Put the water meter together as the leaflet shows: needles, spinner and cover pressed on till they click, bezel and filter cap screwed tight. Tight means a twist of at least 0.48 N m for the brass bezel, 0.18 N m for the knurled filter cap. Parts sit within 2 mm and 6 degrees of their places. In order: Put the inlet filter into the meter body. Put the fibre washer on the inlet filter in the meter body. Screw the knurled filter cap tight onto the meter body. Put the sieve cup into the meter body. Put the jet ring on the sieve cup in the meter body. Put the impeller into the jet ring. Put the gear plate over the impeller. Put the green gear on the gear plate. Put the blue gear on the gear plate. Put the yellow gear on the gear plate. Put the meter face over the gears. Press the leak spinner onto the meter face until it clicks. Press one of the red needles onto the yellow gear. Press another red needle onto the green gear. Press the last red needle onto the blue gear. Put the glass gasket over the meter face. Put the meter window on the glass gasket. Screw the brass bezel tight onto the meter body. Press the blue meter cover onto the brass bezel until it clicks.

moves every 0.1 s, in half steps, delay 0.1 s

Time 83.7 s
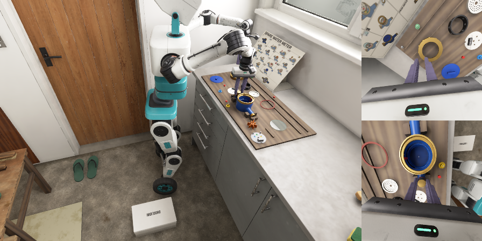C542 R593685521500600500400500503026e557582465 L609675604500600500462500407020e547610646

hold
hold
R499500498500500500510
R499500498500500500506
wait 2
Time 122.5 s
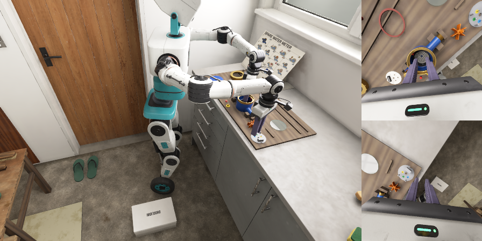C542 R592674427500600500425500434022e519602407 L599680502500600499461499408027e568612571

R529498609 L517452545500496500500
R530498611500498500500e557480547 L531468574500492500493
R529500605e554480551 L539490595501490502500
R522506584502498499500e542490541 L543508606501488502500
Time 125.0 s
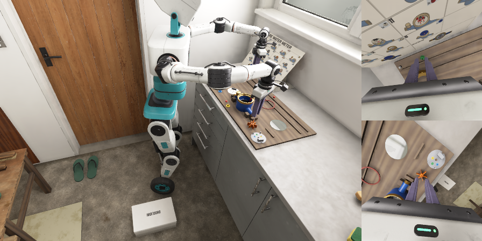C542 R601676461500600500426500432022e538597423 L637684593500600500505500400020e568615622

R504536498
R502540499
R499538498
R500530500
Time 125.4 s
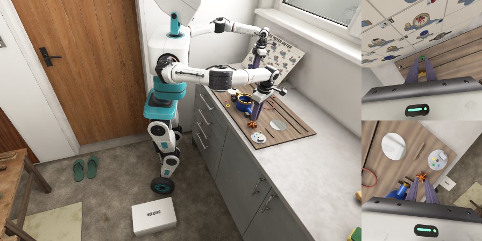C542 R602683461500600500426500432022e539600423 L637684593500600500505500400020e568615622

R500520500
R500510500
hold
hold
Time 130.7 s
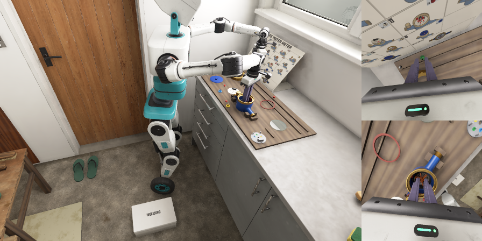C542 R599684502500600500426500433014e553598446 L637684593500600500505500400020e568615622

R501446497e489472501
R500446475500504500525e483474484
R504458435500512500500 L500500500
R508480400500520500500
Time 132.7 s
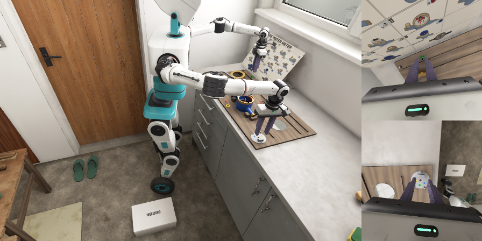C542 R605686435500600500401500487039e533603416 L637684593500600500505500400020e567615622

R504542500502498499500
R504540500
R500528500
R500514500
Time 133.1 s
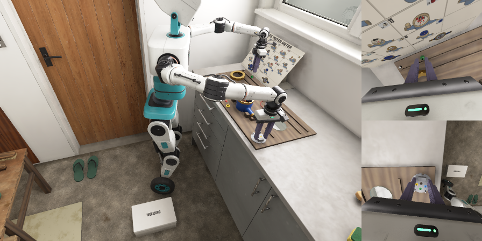C542 R605694435500600500401500486039e535607417 L637684593500600500505500400020e568615622

R500506500
hold
hold
R500500500500500500483
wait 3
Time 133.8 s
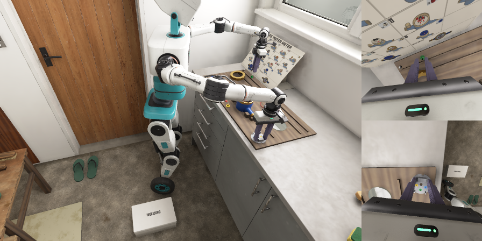C542 R605695435501600500401501486039e535607417 L637684593500600500505500400020e568615622

hold
hold
hold
R501500502500500500494
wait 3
R500486500
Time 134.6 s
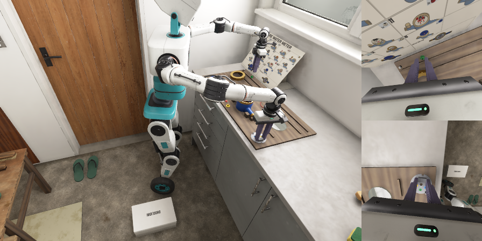C542 R605695435501600500401501486027e535607417 L637684593500600500505500400020e568615622

R498470505500496500500
R496452531500478500500
R496446561498460501500
R496448586498440501500
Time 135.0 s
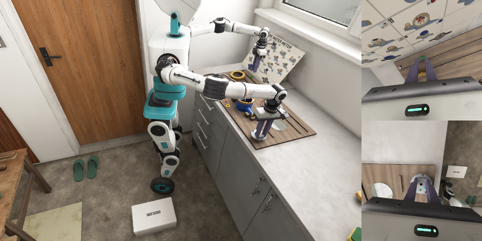C542 R605689438501600500402501479027e534605417 L637684593500600500505500400020e568615622

R496454599500426500500e520472530
R496460604500418500500
R495462605501414502500
R494466603501410502500
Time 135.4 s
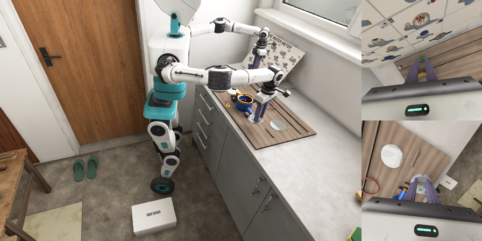C542 R604679458501600499426500433027e539599423 L637684593500600500505500400020e568615622

R495470605501410502500
R494480608500414500500
R495488609500418500500
R495498605503430501500e534496559
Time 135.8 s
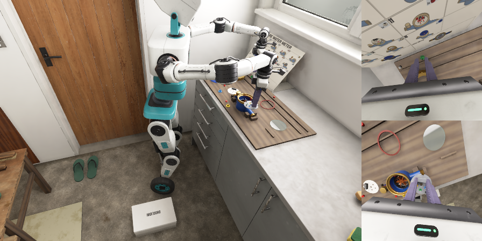C542 R603672482500600499484499401027e546597433 L637684593500600500505500400020e568615622

R495504593503446501500
R498510564502464499500
R499512537500480500500
R500510516
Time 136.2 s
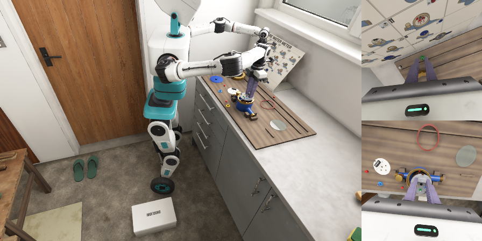C542 R602673501500600500527500404027e553597445 L637684593500600500505500400020e568615622

R500504504
hold
hold
hold
R501510497
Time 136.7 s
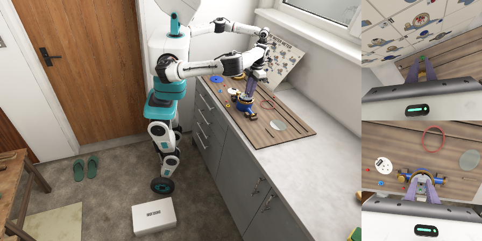C542 R602674503500600500530500404027e554598447 L637684593500600500505500400020e568615622

R503518496
R501520497502500499500
R502518499
R500516500
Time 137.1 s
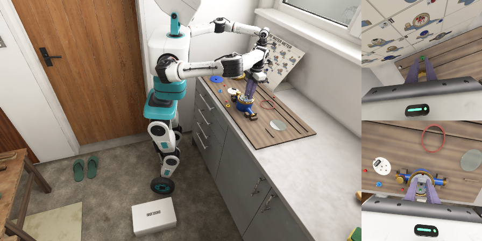C542 R602678503500600501530501404027e554599446 L637684593500600500505500400020e567615622

R500514500
hold
hold
hold
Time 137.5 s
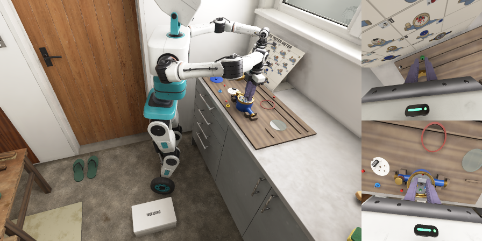C542 R602680503500600501530501404027e554601446 L637684593500600500505500400020e567615622

hold
R500512500
R500524500
R500528500
R500520500
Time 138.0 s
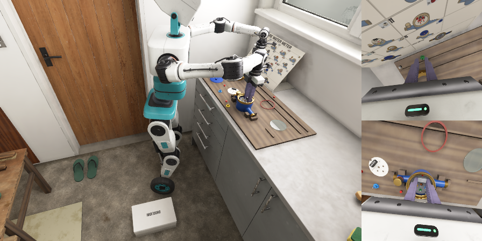C542 R602683503500600501530501404027e555602446 L637684593500600500505500400020e567615622

R500512500
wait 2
R500502500500500500510
R500502500500500500504
R500500500
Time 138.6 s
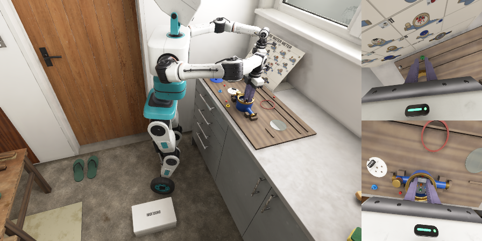C542 R602685503500600501530501404027e555603446 L637684593500600500505500400020e568615622

R500488500
R500472500
R500458500
R496452493500498500489
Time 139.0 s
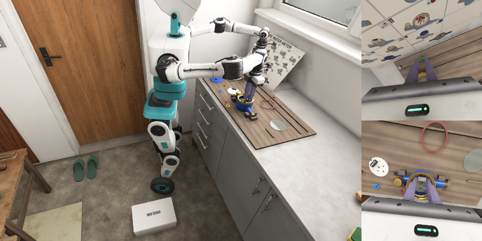C542 R602681503500600501530501404031e555602446 L637684593500600500505500400020e568615622

R481458469500492500500
R463470438500484500500
R452482414500474500500
R444494403500466500500e440498412
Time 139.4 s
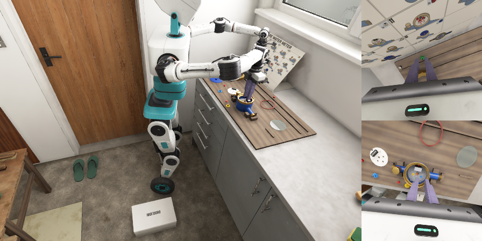C542 R597673493501600501538500407020e550598438 L637684593500600500505500400020e567615622

R440498400498462501500
R440500400498460501500
R442500399499458503500
R441500398499456503500 L500502500
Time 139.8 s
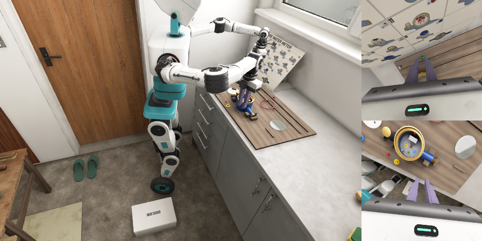C542 R584673472501600501563500422020e534599419 L637684593500600500505500400020e568615622

R441500398498458501500 L499514498
R442500399498462501500 L498528496
R446502407498468501500 L499540498
R451506417498474501500 L502540499
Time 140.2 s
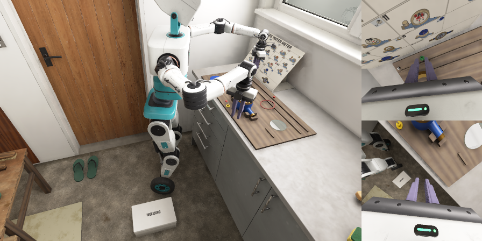C542 R572673450501600501583499444020e514606404 L637688593500600500505500400020e568616622

R466510441499482503500 L500528500
R481514465497490504500 L499514498500500500480
R492510484 L500506500
R495504496498500501500
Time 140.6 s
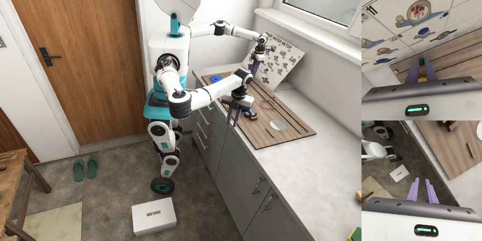C542 R565675439501600500589500455020e501612399 L637693593500600500505500400020e568619622

hold
R500500500
hold
hold
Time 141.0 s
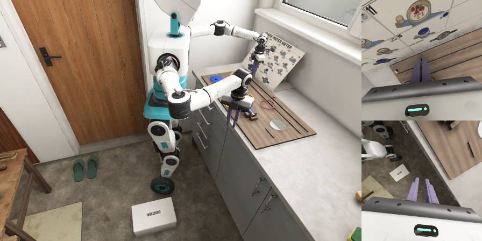C542 R565675439501600500589500454020e501613399 L637693593500600500505500400003e568619622

hold
L499486498
L496470493
L486456465500498500500
L471452432
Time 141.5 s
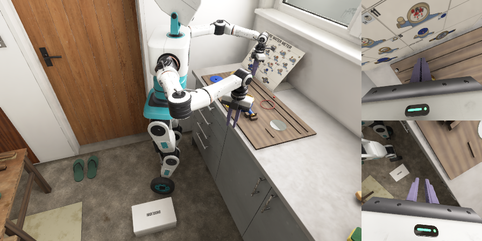C542 R565675439500600500589500454020e501613399 L636690592500600500505500400003e568618622

L460460408500498500500
L454470397
L453474394499498503500
L452474392499496503500
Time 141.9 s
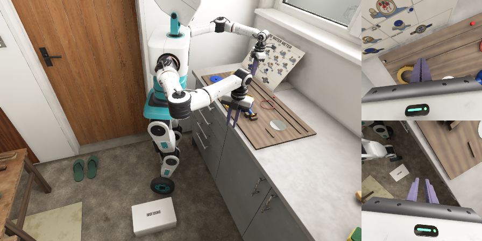C542 R565675439500600500589500454020e501613399 L628682574501600500506500400003e568613619

L452476392
L453476394500498500500e507480449
L453476394498496501500e507476440
Re498494501 L452476392e505482434
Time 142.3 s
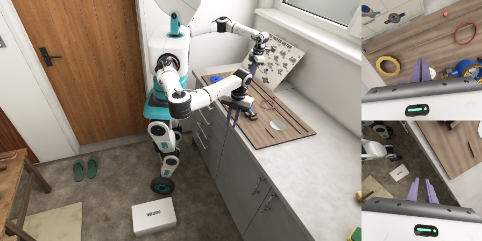C542 R565675439500600500589500454020e501613399 L618676551500600501509501400003e571609609

L452476392500498500500
L453478394500498500500
L452480392498496501500
L452482392
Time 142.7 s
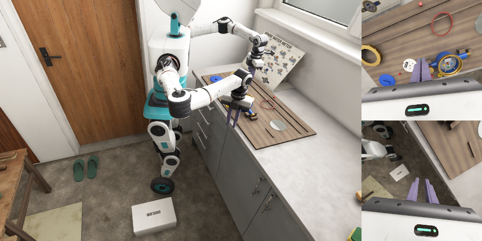C542 R565675439500600500589500454020e501612399 L607671527500600501511501401003e571606592

L455488399499498498500
L460494408
L471504434
L482510462
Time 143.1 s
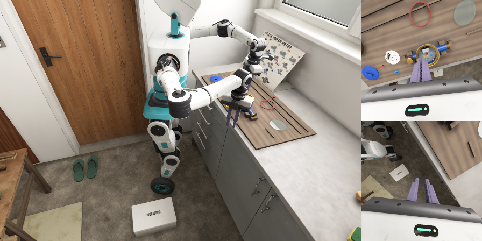C542 R565675439500600500589500454020e501612399 L597668505500600501513501401003e568605574

L494508485
L498504496
hold
L500500500
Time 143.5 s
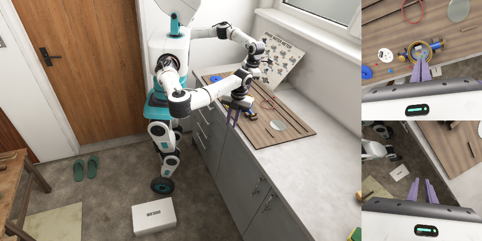C542 R565675439500600500589500454020e501612399 L595670500500600500513500401003e567606570

L501502502
L500510500
L498522501
L498530501
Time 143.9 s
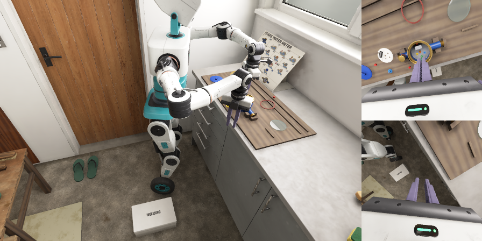C542 R565675439500600500589500454020e501612399 L595671500500600500513500401003e567606570

L501534502
L501530502501502502500
L500524500
L499520498
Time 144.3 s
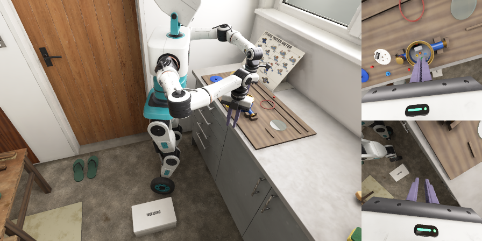C542 R565675439500600500589500454020e501612399 L595678500499600500512500401003e568610570

L498518501
L500514500
L500514500
hold
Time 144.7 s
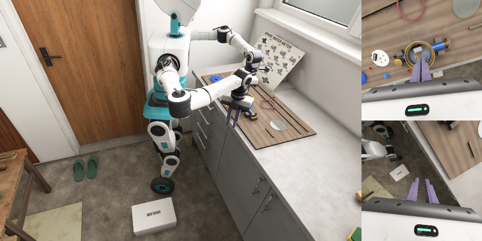C542 R565675439500600500589500454020e501612399 L595682500499600501512501401003e568611570

hold
hold
L500500500500500500510
L500500500500500500507
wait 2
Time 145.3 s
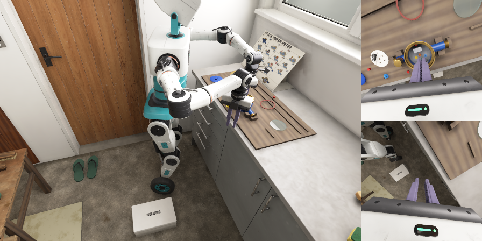C542 R565675439500600500589500454020e501612399 L595682500499600501512501401003e568612570

hold
hold
L500492500
L500476500
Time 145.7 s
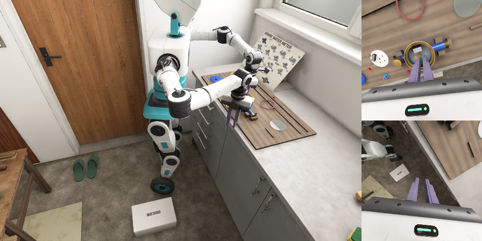C542 R565675439500600500589500454020e501612399 L595682500499600501512501401009e568612570

R500500509 L501458506
R501502522 L501442515
R503502548 L506446545500492500535
R505504577 L512466586500482500500
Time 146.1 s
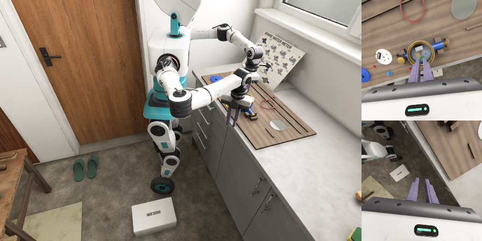C542 R565675441500600500589500454020e502611399 L595674502500600500512500401009e568608572

R506506601 L517488618500472500500e515480617
R506508613 L519500628500466500500e508488621
R504508618e584464546 L518504627501462502500e497494617
R504508618e585466557 L517504625501458502500e489496612
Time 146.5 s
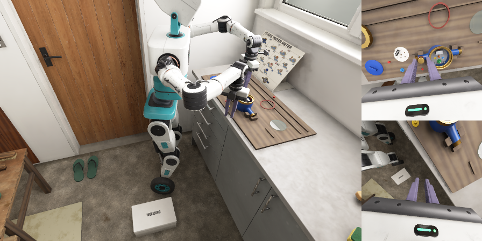C542 R566676461500600499589499454020e516606405 L598670524501600500530500405043e571603594

R506506617e585472566 L516504628501456502500e480498608
R505506620e585480575 L516504628501454502500
R507506619e580482582 L518504627501454502500
R506508617e573484590 L518504627501456502500
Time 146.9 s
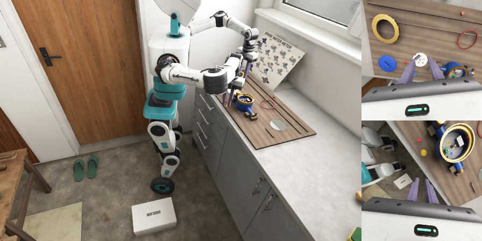C542 R567678487500600499589499454020e536599420 L602671552500600500560500420044e567603619

R506508617e565488597 L516506628501458502500
R506506617 L518504627503460501500
R507506619 L517504622503464501500
R506508617 L516506616502470499500
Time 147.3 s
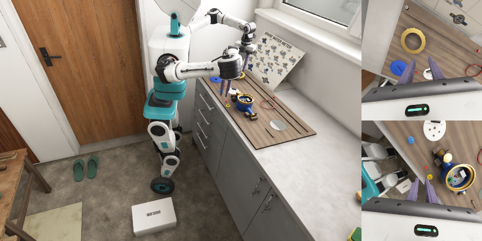C542 R568680513500600499589500454020e551597442 L606672580500600500582500443044e558605638

R506510613 L512510595502478499500
R505510606 L508516562500486500500
R504512584 L503514530
R505516552 L501508511503498501500
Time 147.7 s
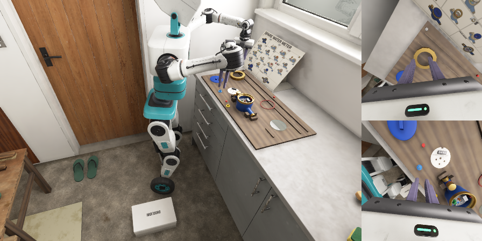C542 R569682538500600499589500454020e559599465 L608674600500600499591500459044e550608648

R504514525
hold
hold
hold
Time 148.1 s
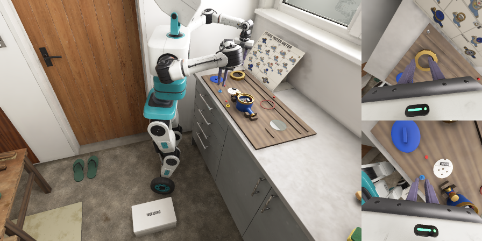C542 R570684545500600500589500454020e560601473 L609675601499600500591501459044e550608648

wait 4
R502500499
hold
hold
hold
R499514498
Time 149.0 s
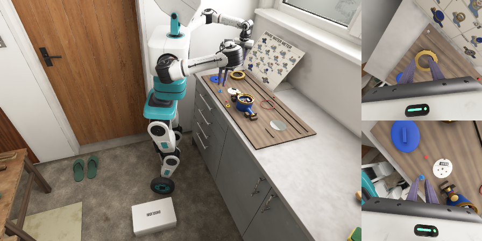C542 R570684545500600500589500454020e560601472 L609675601500600500591501459044e550608648

R499530498
R499538498e504512503
R500538500e503512505
R500528500
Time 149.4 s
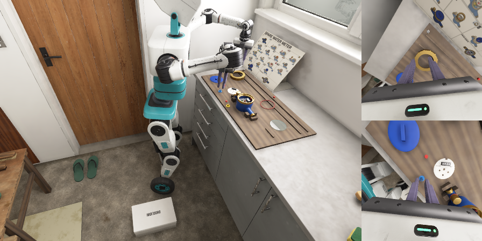C542 R570689545500600500589500454020e560603473 L609675601500600500591501459044e550608648

R500514500
R500504500
hold
R500500500500500500480
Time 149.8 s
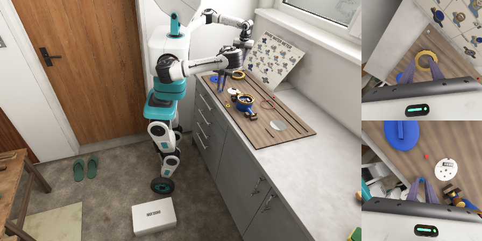C542 R570693545500600500589500454020e561605473 L609675601500600500591501459044e550608648

hold
hold
hold
hold
hold
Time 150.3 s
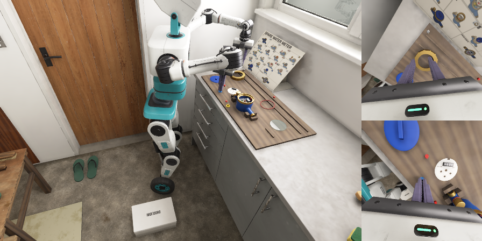C542 R570693545500600500589500454003e561605473 L609675601500600500591501459044e550608648

R500486500
R503468496
R515448476500498500500
R527436454
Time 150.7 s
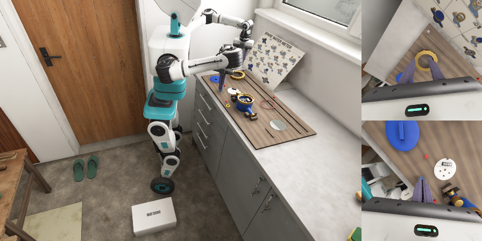C542 R570690544500600500589500454003e560603472 L609675601499600500591501459044e550608648

R539434432500498500500
R546438421500496500500
R551448412498494501500
R553458408498494501500
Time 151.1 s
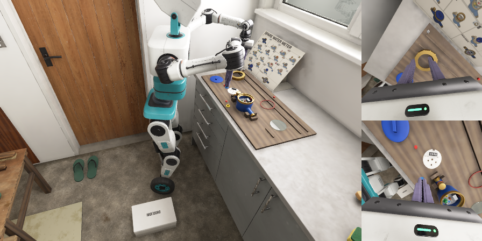C542 R578676531501600501590500456003e557597459 L609675601500600500591501459044e550608648

R556470405498496501500
R557482404498496501500
R555492407e481504451
R549498417499496498500e484504461
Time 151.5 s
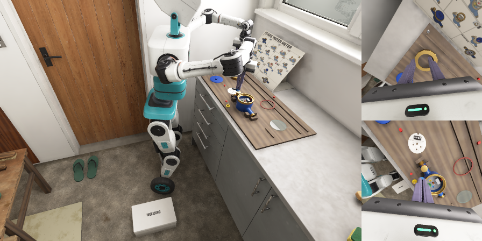C542 R590669510500600501592500460003e553598445 L609675601500600500591501459044e550608648

R535502443
R519510467
R509508486
R503504496
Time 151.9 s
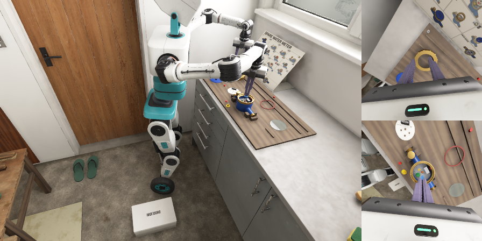C542 R598670497500600500592500462003e550599439 L609675601500600500591501459044e550608648

hold
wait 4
R499498503
hold
hold
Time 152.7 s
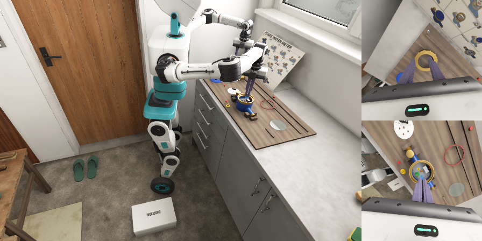C542 R598670497501600500592499462003e550599438 L609675601500600500591501459044e550608648

hold
R500512500
R502524499
R502532499
